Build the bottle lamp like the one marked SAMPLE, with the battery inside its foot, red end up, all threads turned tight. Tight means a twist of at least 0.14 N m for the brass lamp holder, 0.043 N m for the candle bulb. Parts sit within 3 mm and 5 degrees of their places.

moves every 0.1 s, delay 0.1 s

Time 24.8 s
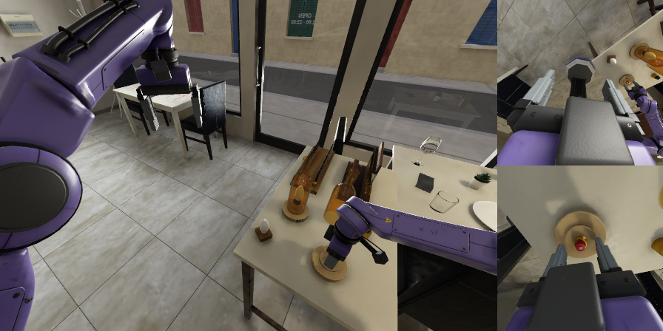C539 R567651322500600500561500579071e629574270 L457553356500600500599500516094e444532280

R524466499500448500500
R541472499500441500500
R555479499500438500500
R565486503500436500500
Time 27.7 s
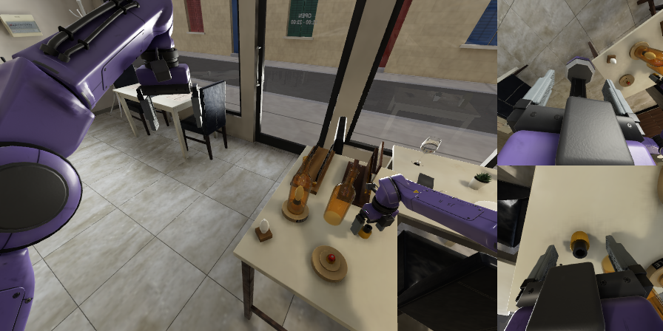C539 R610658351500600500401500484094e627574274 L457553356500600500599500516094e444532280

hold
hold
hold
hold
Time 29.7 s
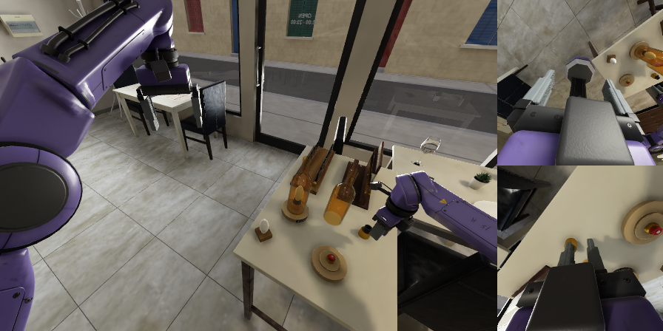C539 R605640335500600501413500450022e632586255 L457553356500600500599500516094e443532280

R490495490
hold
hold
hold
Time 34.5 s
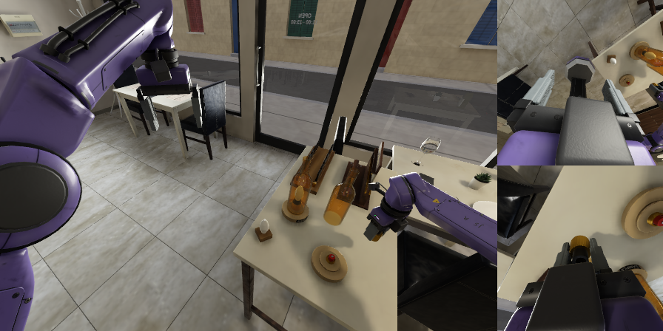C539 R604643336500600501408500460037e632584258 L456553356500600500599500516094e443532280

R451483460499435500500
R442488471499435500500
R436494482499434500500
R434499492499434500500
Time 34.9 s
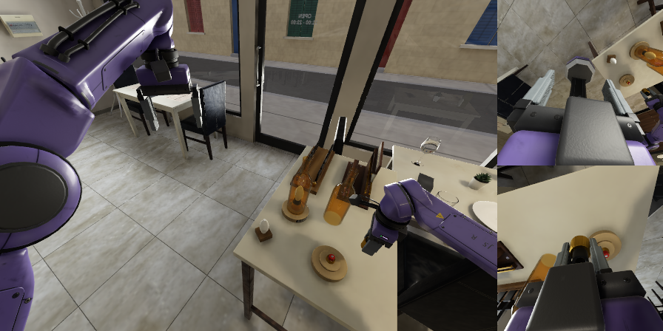C539 R589637324501600500452501412037e632588252 L457553356500600500599500516094e443532280

R438508497499434500500
R446516499499435500500
R461525499500443501500
R476528499500454501500
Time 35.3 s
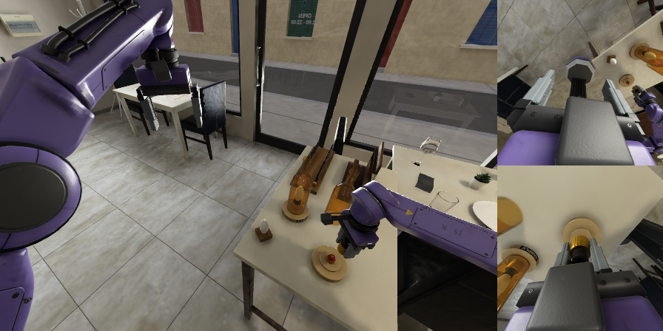C539 R571639323501600500519500402037e631579263 L457553356500600500599500516094e444532279

R488523499500470501500
R495515499500483501500
hold
hold
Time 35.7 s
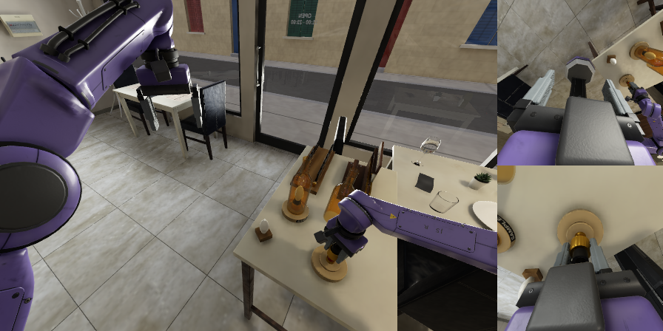C539 R567646323500600500550500413037e629576268 L457553356500600500599500516094e443532280

hold
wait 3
R500501499
R500503499
R500506499
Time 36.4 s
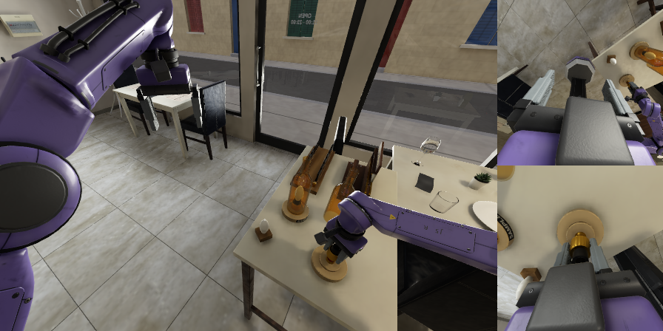C539 R567647323500600500551500414037e629576268 L457553356500600500599500516094e443532280

R500507499
R500507500
R500507500
R500507500
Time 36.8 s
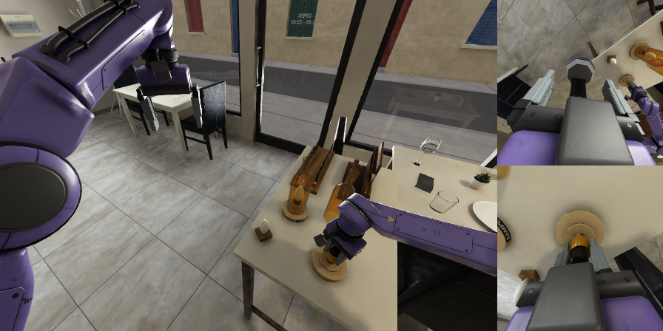C539 R567649322500600500551500414037e629576269 L457553356500600500599500516094e443532280

R500507500
R500507500
R500507500
R500507500
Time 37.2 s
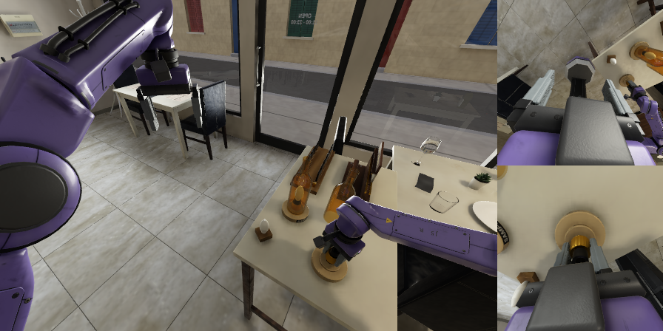C539 R567651322500600500551500414037e629576269 L457553356500600500599500516094e443532280

R500507500
R500507500
R500505500
hold
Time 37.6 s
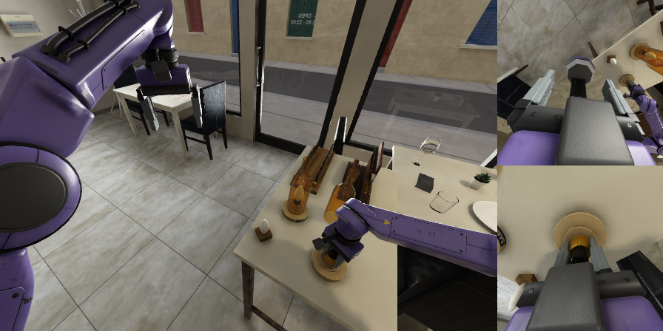C539 R567653322500600500551500414037e629576270 L457553356500600500599500516094e444532280

hold
hold
R500502500499504500500
R500502500499522500500
R500501500500544500500
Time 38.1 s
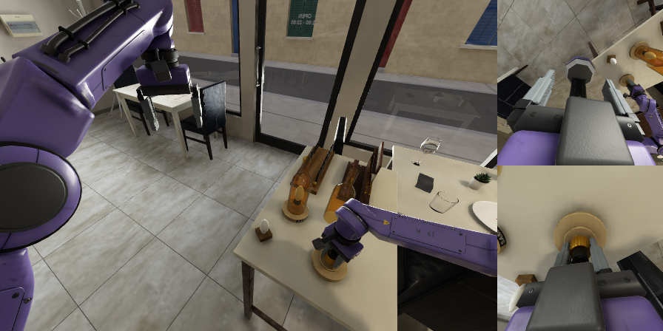C539 R567654323500600500549500413037e629576270 L457553356500600500599500516094e444532280

R500501500500562500500
R500501500500571500500
R500502499500574500500
R500502499500576500500
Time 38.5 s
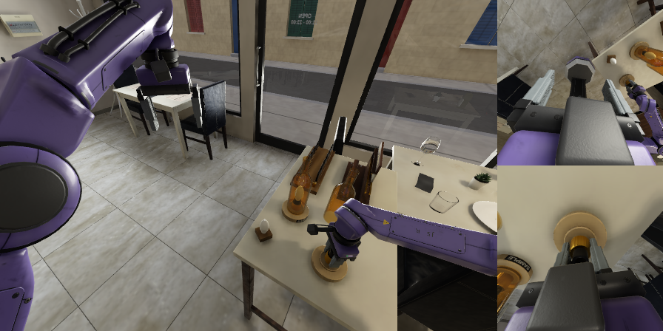C539 R567654323500600500492500400037e629576270 L457553356500600500599500516094e444532280

R500501499500576500500
R500501499500576500500
R500501499500576500500
R500501499500576500500
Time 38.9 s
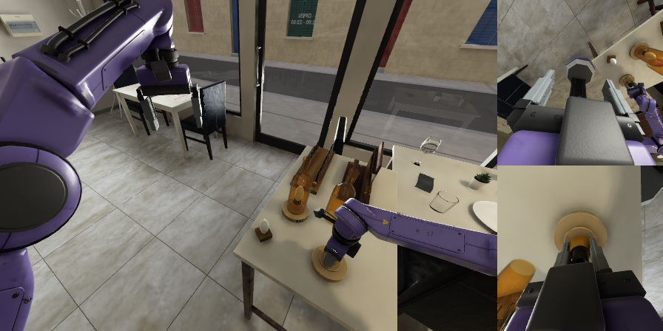C539 R567654323501600500423500436037e628576270 L457553356500600500599500516094e443532280

R500502499500577500500
R500501499500577500500
R499501498500577500500
R499501498501576500500
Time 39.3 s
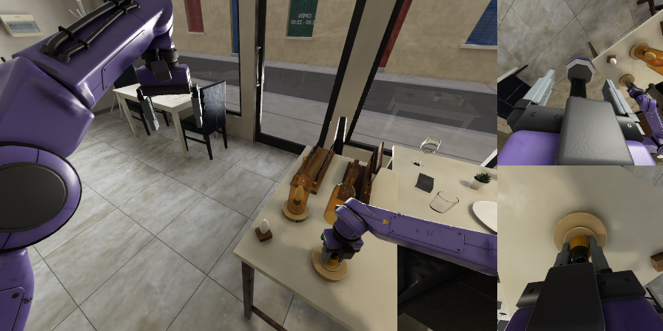C539 R567654323500600500400500510037e628576271 L457553356500600500599500516094e443532280

R499501498501576500500
R499501499501576500500
R499501499500576500500
R499501499500576500500
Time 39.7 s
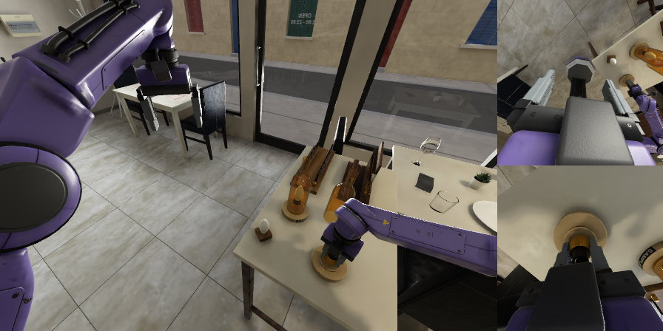C539 R567654323500600500437500578037e628577270 L456553356500600500599500516094e443532279

R499501499500576500500
R499501499500576500500
R499501499500576500500
R499501499500573500500
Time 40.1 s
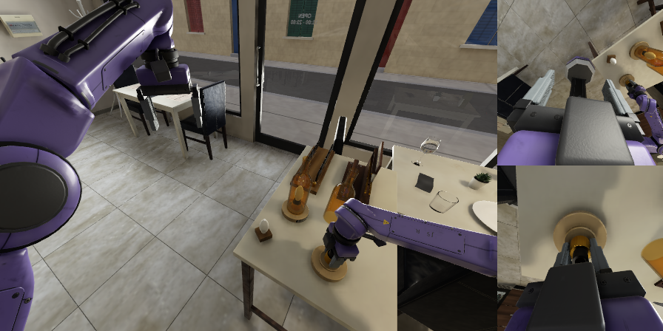C539 R567654323500600500511500599037e629577270 L456553356500600500599500516094e443532280

R499501499500555500500
hold
hold
R499501500
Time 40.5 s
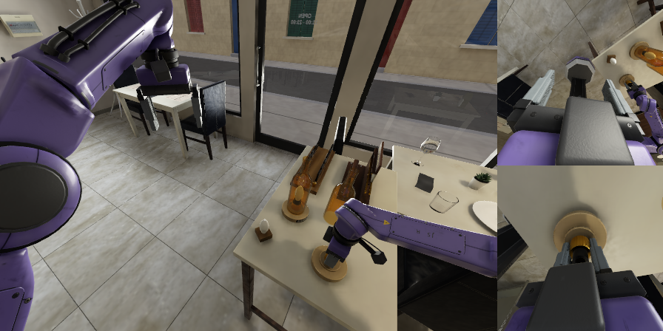C539 R567654322500600500562500579037e629577270 L457553356500600500599500516094e443532280

hold
hold
R499500500500479500510
R499501500500457500500
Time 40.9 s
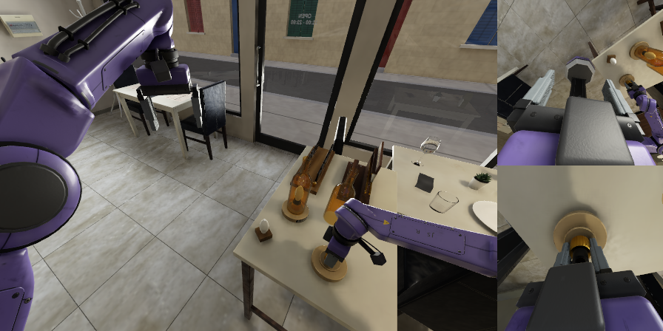C539 R567654323500600500563500577037e629577270 L456553356500600500599500516094e443532280

R499501500500437500500
R499500500500429500500
R500500500500426500500
R500500500500426500500
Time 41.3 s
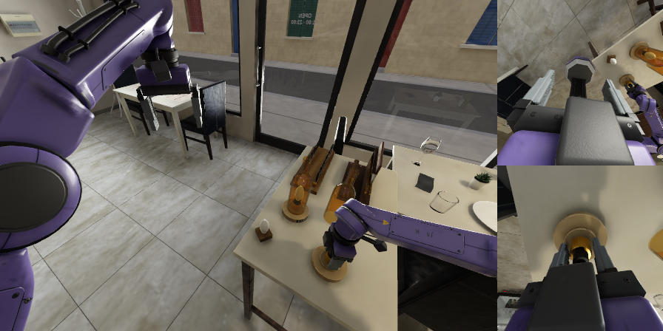C539 R567654322500600499508500600047e629577270 L457553356500600500599500516094e444532280

R500499500500425500500
R500499500500426500500
R500500500500425500500
R500500500500425500500
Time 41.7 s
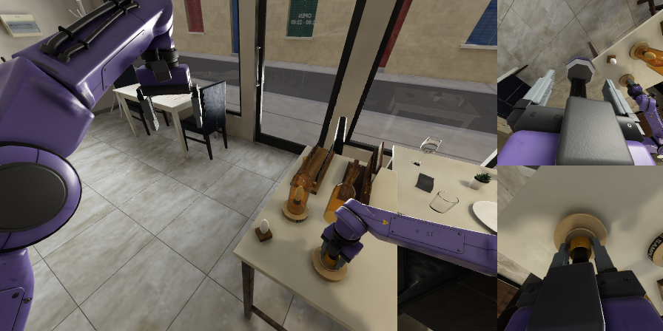C539 R567654322500600500435501576047e629576270 L457553356500600500599500516094e444532280

R500500499500425500500
R500500500500426500500
R500499500500426500500
R500500500500425500500
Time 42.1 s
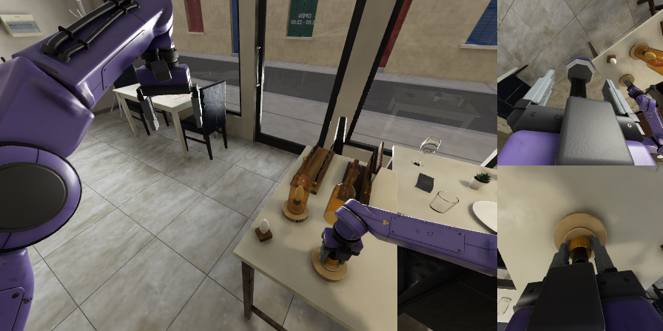C539 R567654322500600500400500508047e628576270 L457553356500600500599500516094e443532280

R500499500500425500500
R499500500499425500500
R499500500499425500500
R500499500499425500500
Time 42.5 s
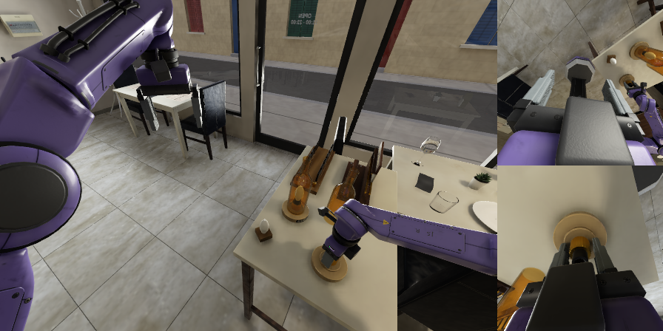C539 R567654322501600500424500435047e628575271 L457553356500600500599500516094e443532280

R500500500500425500500
R500499500500426500500
R500500500500426500500e502501498
R500500500500426500500
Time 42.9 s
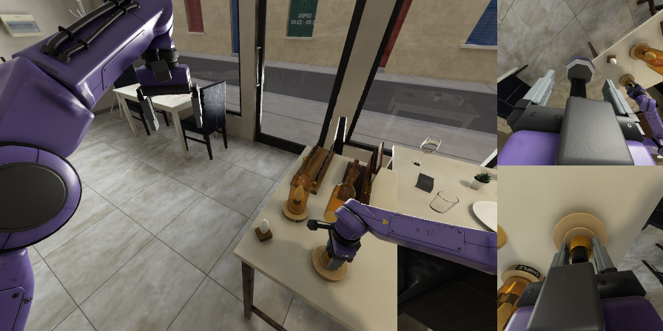C539 R567654322501600500492500400047e628574271 L457553356500600500599500516094e443532280

R500500500499425500500
R500500500499425500500
R500499500499425500500
R500499500500425500500
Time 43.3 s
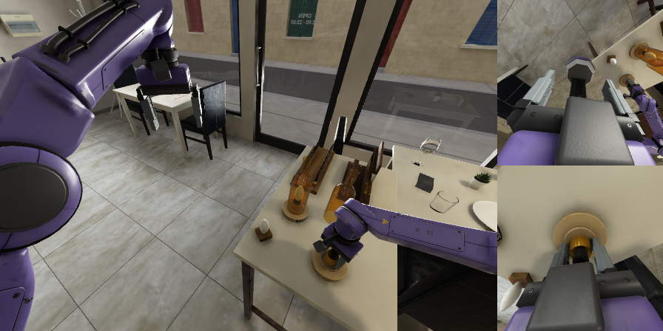C539 R567654322501600500565500424047e628574271 L457553356500600500599500517094e444532280

R500499499500425500500
R500500499500429500500
R500500499500447500500
R500500500500472500460
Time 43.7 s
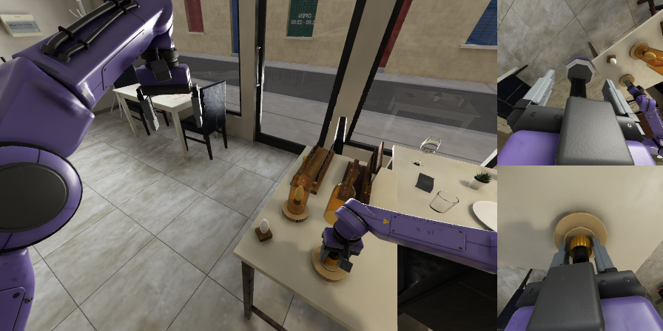C539 R567654322500600500600500490047e628574271 L457553356500600500599500516094e444532280

R500500500500508500460
R500500500500539500462
R500500500500560500500
R500500500500570500500
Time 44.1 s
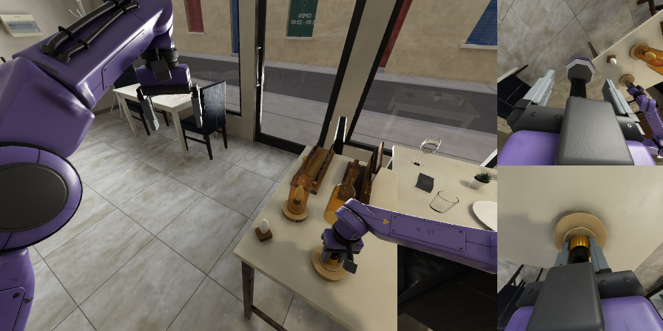C539 R567654322500600500599500485036e628574271 L457553356500600500599500516094e444532280

R500500500500574500500
R500500500500575500500
R500500500500575500500
R500500500500575500500
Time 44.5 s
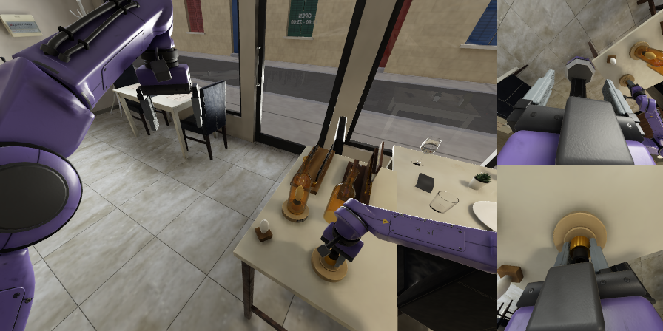C539 R567654322500600500561500421036e628574271 L457553356500600500599500516094e444532280

R500500500500575500500
R500500500500575500500
R500500499500575500500
R500500499500575500500
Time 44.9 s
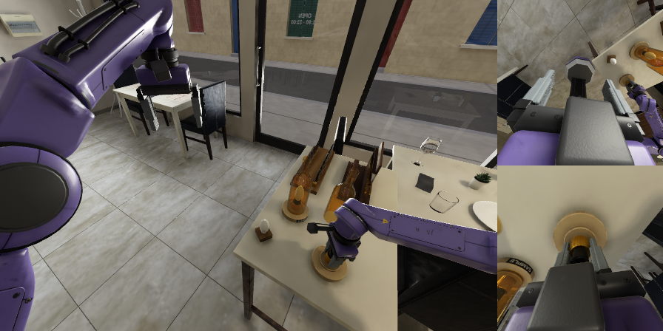C539 R567654323500600500487500401036e628574271 L457553356500600500599500516094e444532280

R500500499500574500500
R500500499500574500500
R500500499500574500500
R500500499500575500500
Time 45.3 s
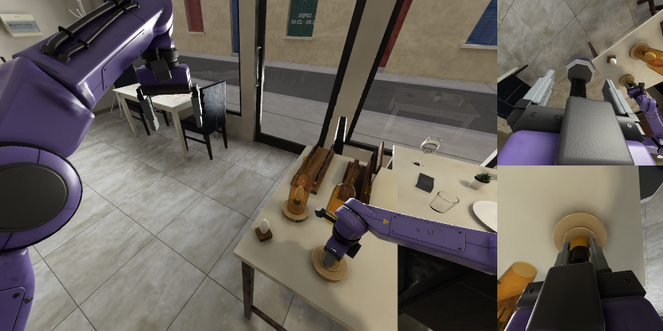C539 R567654322500600500421500439036e628575270 L457553356500600500599500516094e444532279

R500500499500575499500
R500500499500575499500
R500500499500575499500
R500500499500575499500
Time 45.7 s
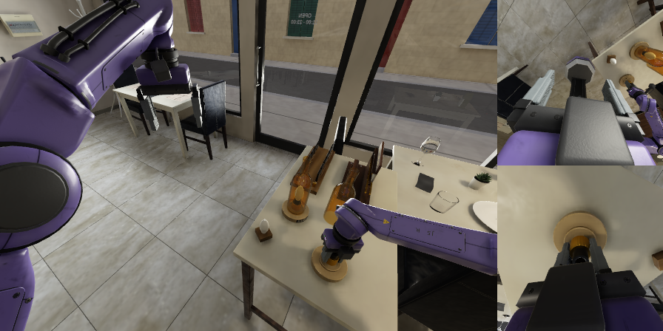C539 R567654323500600500401500513036e628575270 L457553356500600500599500516094e444532280

R500500499500575499500
R499500499500575499500
R499500499500575499500
R499500499500575499500
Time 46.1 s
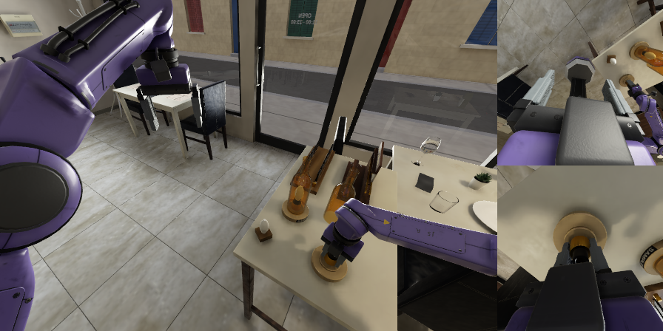C539 R567654323500600500439500579036e629576270 L457553356500600500599500516094e443532280

R499500499500575499500
R499500499500574499500
R499500500500574500500
R500500500500571500500
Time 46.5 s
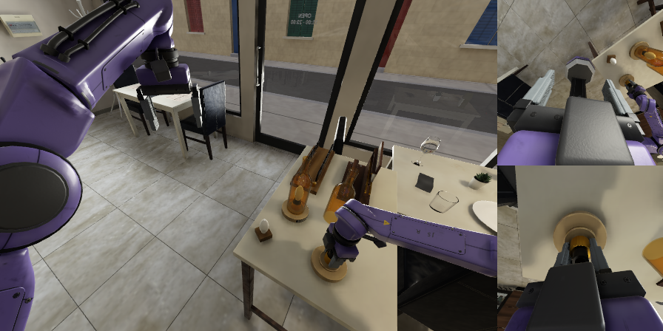C539 R567654322500600500513500599036e629576270 L456553356500600500599500516094e443532280

R500500500500553500500
R500500500500532500500
hold
hold
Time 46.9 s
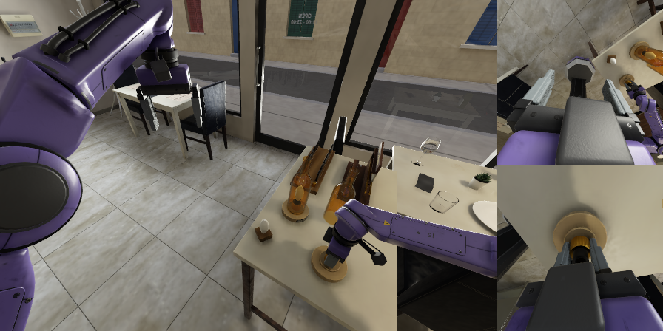C539 R567654322500600500562500578036e629577270 L457553356500600500599500516094e444532280

hold
hold
R500500501499478500511
R500500501499456500500
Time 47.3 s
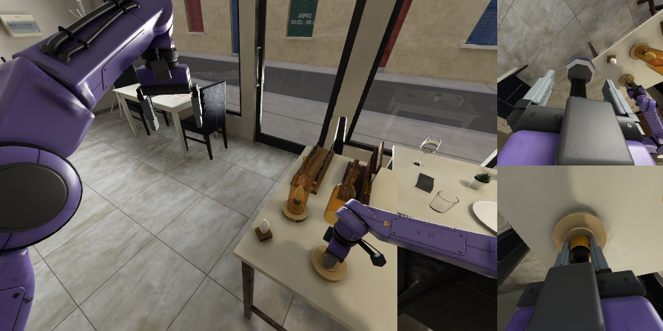C539 R567654322500600500564500577037e629577270 L457553356500600500599500516094e444532280

R500500500500437500500
R499500500500429500500
R499500499500427500500
R500499500500426500500
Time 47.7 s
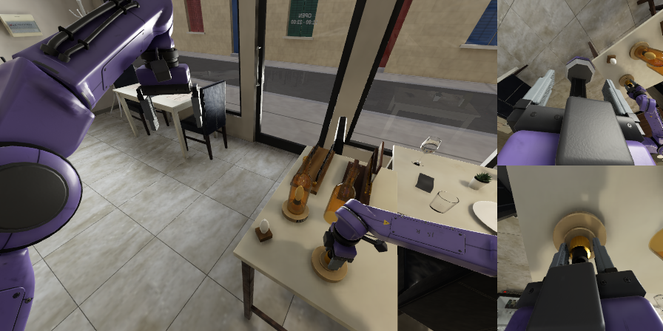C539 R567654322500600500508500600047e629576270 L457553356500600500599500516094e444532280

R500500500500426500500e501502501
R500500500500425500500
R500500500500425500500
R500500500500425500500
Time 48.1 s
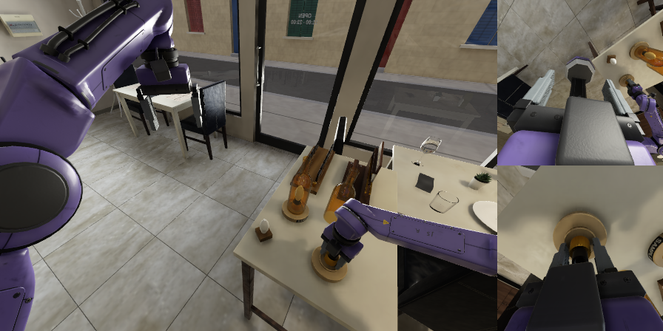C539 R567654322500600500435500576047e629576270 L456553356500600500599500517094e444532280

R500500500500425500500
R500500500500425500500
R500499500500425500500
R500500500500425500500
